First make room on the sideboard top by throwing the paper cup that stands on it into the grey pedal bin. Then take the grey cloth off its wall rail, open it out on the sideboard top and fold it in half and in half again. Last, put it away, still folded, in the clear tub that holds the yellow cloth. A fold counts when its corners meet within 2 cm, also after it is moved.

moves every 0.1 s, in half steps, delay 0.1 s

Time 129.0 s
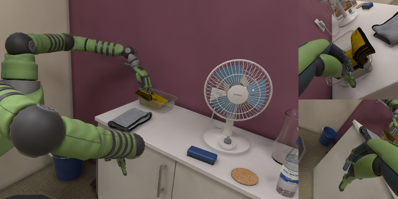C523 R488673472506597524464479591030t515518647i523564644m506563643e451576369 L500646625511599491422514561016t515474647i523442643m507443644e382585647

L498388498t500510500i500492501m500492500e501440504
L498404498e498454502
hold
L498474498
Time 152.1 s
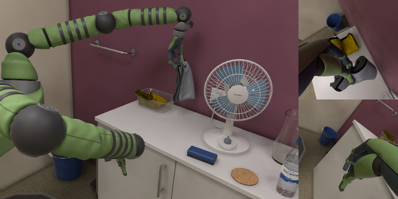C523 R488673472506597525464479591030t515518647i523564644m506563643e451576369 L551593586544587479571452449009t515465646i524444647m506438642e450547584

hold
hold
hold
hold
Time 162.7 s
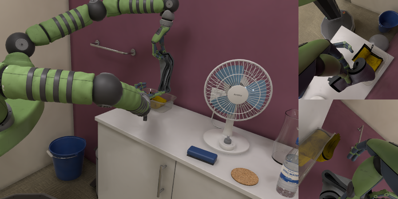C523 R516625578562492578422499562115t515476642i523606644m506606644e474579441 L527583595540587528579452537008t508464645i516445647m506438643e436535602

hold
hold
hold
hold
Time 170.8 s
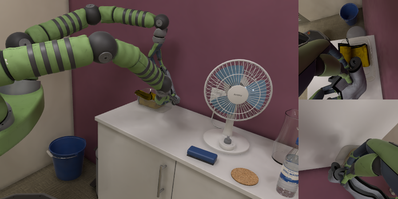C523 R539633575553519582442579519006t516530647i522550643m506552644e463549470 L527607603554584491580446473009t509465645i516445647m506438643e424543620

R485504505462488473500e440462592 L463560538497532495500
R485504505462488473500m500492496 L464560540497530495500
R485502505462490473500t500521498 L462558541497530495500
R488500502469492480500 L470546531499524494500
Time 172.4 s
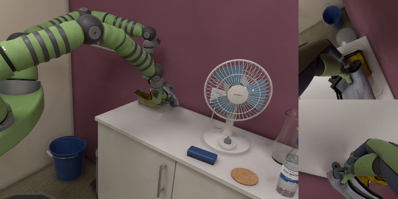C523 R535636577551534579460591487005t517530647i522550643m506551644e451542488 L518621612554581475568441456009t510465645i516445647m506438643e413548630

R496494519484486491500 L481522514495510497500
R494494530477480488500e462534563 L474532522495512497500
R495494534475480487500e464542563 L472534524495512495500
R499494533477480488500e467550556 L472532520495510495500
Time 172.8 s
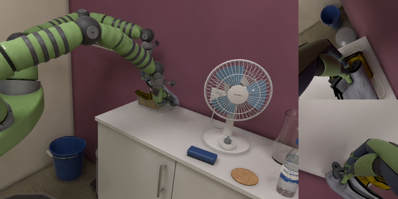C523 R535636580547540579465590475005t518530647i522550643m506551644e446546496 L516625614553579471565439454009t510465645i516445647m506438643e410551634

R498494531480482490500 L473530518
R498496521 L480520512
hold
R498496502
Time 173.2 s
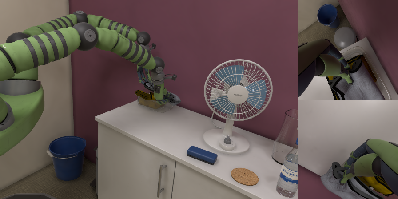C523 R535635584542545579471589464005t518531647i522550644m506551644e443551501 L513629617554578468562437453009t510465645i516445647m506438643e406553636

R498498498498498498500
R498496498
hold
hold
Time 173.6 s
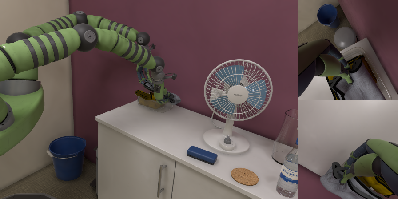C523 R535635585542546578472589463005t518531647i522550644m506551644e443552502 L512630617554578468562437453009t510465645i516445647m506438643e406553637

R500496498t499519498i499488495
R500494500t498517498i499489495m500493497
R500492500t498512499i499493497m500496498
R500492500t497503500i499500499m500501499
R500492498t497495499i500508500m500507499
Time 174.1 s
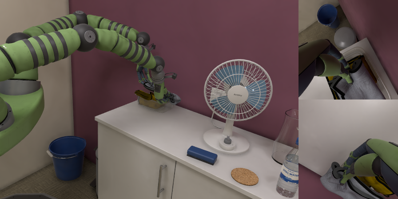C523 R535635585542546578472589463006t518530647i523550644m506551644e443552502 L512630617554578468562437453009t510465645i516445647m506438643e406553637

R500492500t497497499i500505500m500503499
R500492500t498491500i500510501m500508500
R500490500t499496500i500503500m500503500
R497492495t500492500i500506500m500506500
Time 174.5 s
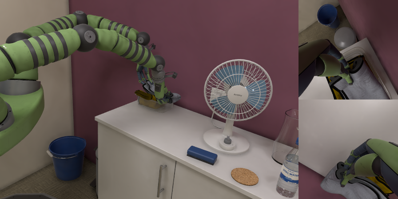C523 R535634585542546578472589463021t515524647i523560644m506559644e443552502 L512630617554578468562437453009t510465645i516445647m506438643e406553637

R495492487t500497500i500501500m500502500
R491492477t500496500i500503500m500503500
R487492468t500497500i500502500m500502500
R484494462
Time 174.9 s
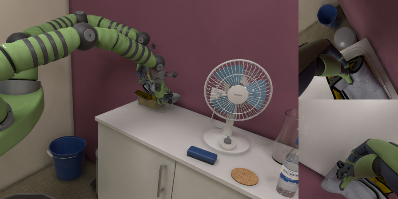C523 R535633583542546578472589463029t515519647i523563644m506563643e443549501 L512630617554578468562437453009t510465645i516445647m506438643e406553637

R484494461
R488496470
hold
hold
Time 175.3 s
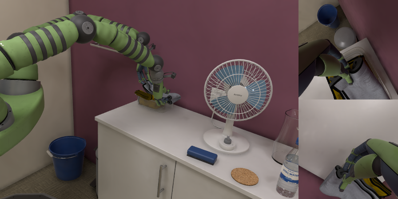C523 R533633578542546579472589463032t515517647i523564644m506564644e442543499 L512630617554578468562437453009t510465645i516445647m506438643e406553637

hold
hold
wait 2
R492492479
R484488462 L496498499
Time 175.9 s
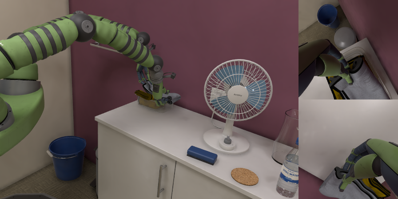C523 R533633578542546578472589463032t515517647i523564644m506564644e442542499 L512630617554578468562437453009t510465645i516445647m506438643e406553637

R481482449 L489504504500502498500
R482480444 L480510512
R490474445 L473516518497500496500
R497470447 L470518521
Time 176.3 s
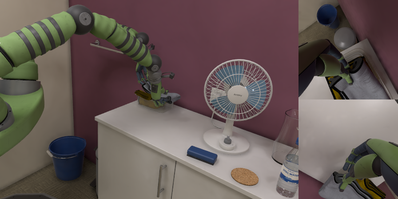C523 R530630570542545579472589463032t515517647i523564644m506564644e441534495 L510631619554577467562437453009t510465645i516445647m506438643e403553638

R502474461 L469520519
R501484475 L470522521
L469524519
L472524520
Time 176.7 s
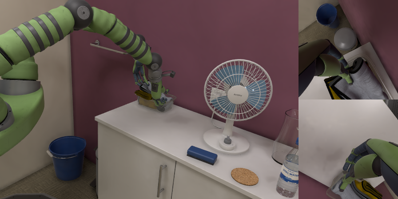C523 R531627565542546579472589463032t515517647i523564644m506564644e441530492 L506635622555577467561436454009t510465645i516445647m506438643e399554640

L478516513
hold
hold
hold
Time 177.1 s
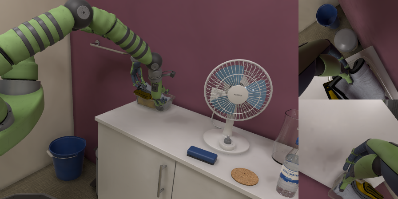C523 R531627565542546578472589463032t515517647i523564644m506564644e441530492 L504637624555577467561436454009t510465645i516445647m506438643e397555641

hold
R490468482
R482438465
R478412452
R472404447
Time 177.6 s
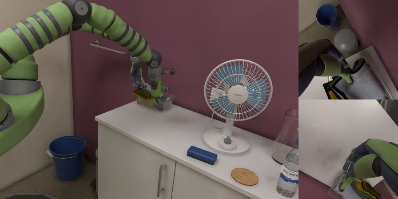C523 R529621561542546578472589463032t515517647i523564644m506564644e439523489 L503637624555577467562436454009t510465645i516445647m506438643e397555641

R472402447
R473406448
R479432459
R487460476
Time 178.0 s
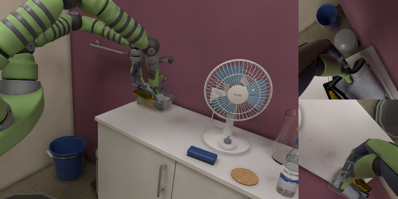C523 R525606554542545579472589463032t515517647i523564644m506564644e433511483 L503637624555577467562436454009t510465645i516445647m506438643e397555641

hold
hold
hold
hold
hold
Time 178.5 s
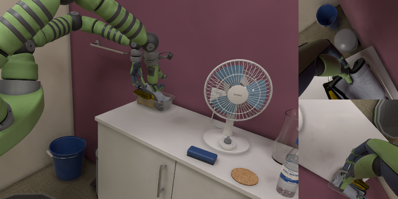C523 R525605553542546578472589463032t515517647i523564644m506564644e432510482 L504637624555577467562436454009t510465645i516445647m506438643e397555641

L503496495
L507496492
L511498492
L512500489
L511504492
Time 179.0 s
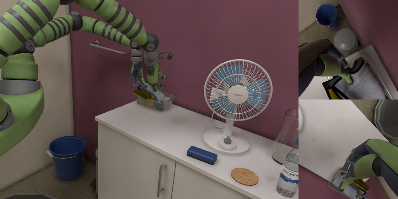C523 R525605553542546578472589463032t515517647i523564644m506564644e432510482 L505637623555577467562436454009t510465645i516445647m506438643e398555641

L511508492
hold
hold
hold
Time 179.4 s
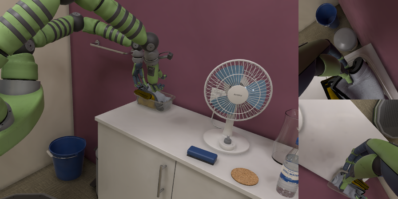C523 R525605553542546579472589463032t515517647i523564644m506564644e432510482 L506638622555577467562436454009t510465645i516445646m506439643e400556640

hold
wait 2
L492498502
L487496505
L483492508
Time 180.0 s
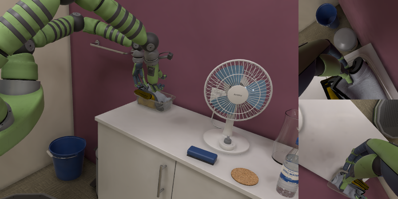C523 R525605553542546578472589463032t515517647i523564644m506564644e432510482 L506638622554577467562436454009t510465645i516445646m506439642e400556640

L481490508t506474496i503525489m500503498
Lt506481498i504522491m500502499
Lt505483498i503520492m500501499
L496494501t502489500i500515494m500503500
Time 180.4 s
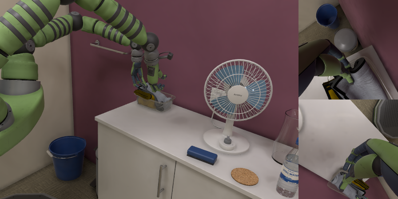C523 R525605553542546579472589463032t515517647i523564644m506564644e432510482 L504637624555577467562436454009t515466646i523445647m506438643e397555641

Lt500499501i499506496m500505501
Lt499506501i499500497m500507501
Lt499506500i499500497m500507500
Li499501497
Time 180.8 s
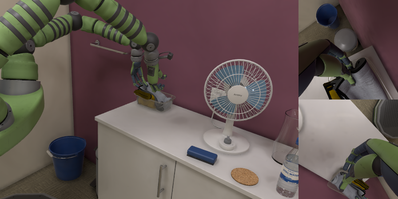C523 R525605553542546579472589463032t515517647i523564644m506564644e432510482 L504637624555577467561436454014t515472647i524443645m506442644e397555641

Lt500504500i499499498m500501500
Lt500504500i500498498m499499499
L497496496t500504500i500498499m499498499
Lt500505500i500496499m500495499
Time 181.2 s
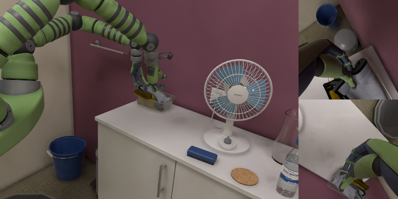C523 R525605553542546579472589463032t515517647i523564644m506564644e432510482 L504637624555577467561436454020t515478647i523442643m506443644e397555641

Lt501505500i500495500m500495500
L498496498t500505500i500494501m500494501
Lt500503500m500495500
L498494498t500503500i500496501m500495500
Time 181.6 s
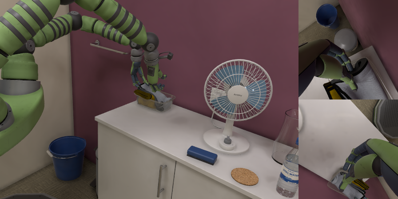C523 R525605553542546579472589463032t515517647i523564644m506564644e432510482 L504637624555577467561436454033t515483647i523435643m506437644e397555641

hold
Li500499500
L498496498t500502500i500498500m500498500
L489492506e489502504
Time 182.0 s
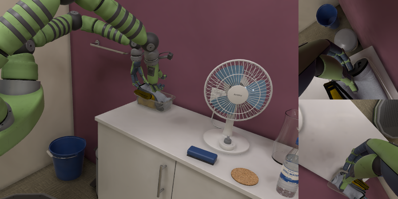C523 R525605553542546578472589463032t515517647i523564644m506564644e432510482 L504636624555577467561436454039t515486647i523432644m506432644e397554641

L477488515t500503500i500497500m500497500e477500509
L466480522
L460472523
L455456520
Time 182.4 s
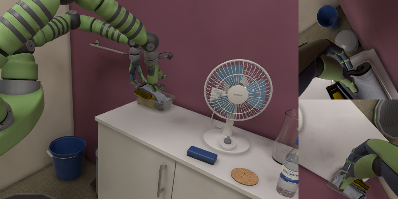C523 R525605553542546579472589463032t515517647i523564644m506564644e432510482 L500634627555577467561436454044t515489646i523429644m506429644e392553642

L450442517
L448428513
L447424511
L458442507
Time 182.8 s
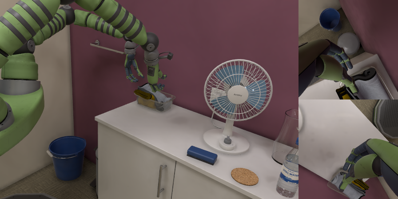C523 R525605553542546579472589463032t515517647i523564644m506564644e432510482 L492625630555577467561436454045t515489646i523429644m506429644e384545643

L476464503
hold
hold
L498496498
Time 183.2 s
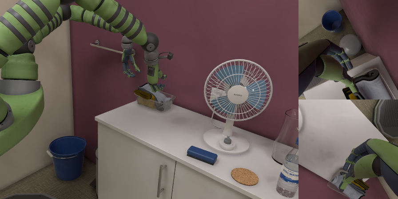C523 R525605553542546578472589463032t515517647i523564644m506564644e432510482 L490621630555577467561436454045t515489646i523429644m506429644e381542642

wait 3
L462504494494500489500e448510513
L424512487486500481500e394514520
L392518484480500472500
L379518480475500468500
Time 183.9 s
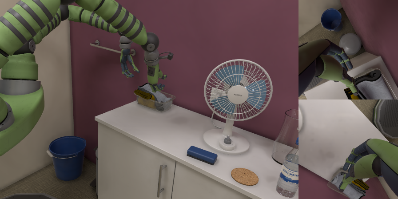C523 R525605553542546579472589463032t515517647i523564644m506564644e432510482 L484622629559572464558431457045t515489646i523429644m506429644e369544645

L379518478475502467500
L385518479475502468500e332546498
L415512485483500477500e374542496
L449504490e428532497
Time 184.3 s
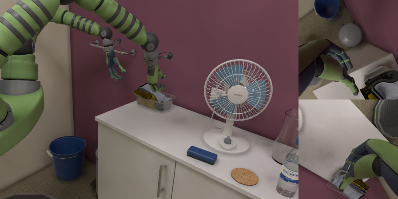C523 R525605553542546578472589463032t515517647i523564644m506564644e432510482 L466624626570556455545417466045t515489646i523429644m506429644e344549645

Le469514498
hold
R497498496
L498498498
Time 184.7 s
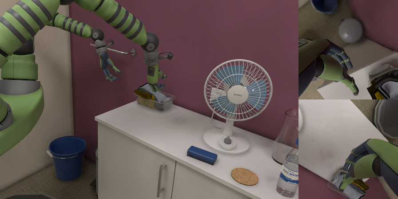C523 R525605553542546579472589463032t515517647i523564644m506564644e432510482 L462625625572552454542415469045t515489646i523429644m506429644e340550645

hold
hold
R500498498
hold
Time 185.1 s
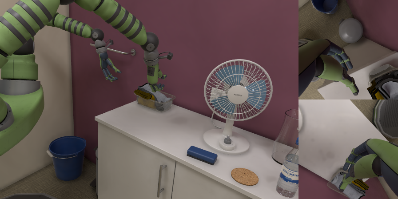C523 R525605553542546579472589463032t515517647i523564644m506564644e432510482 L462625626572552454542415469045t515489646i523429644m506429644e340550645

hold
hold
hold
hold
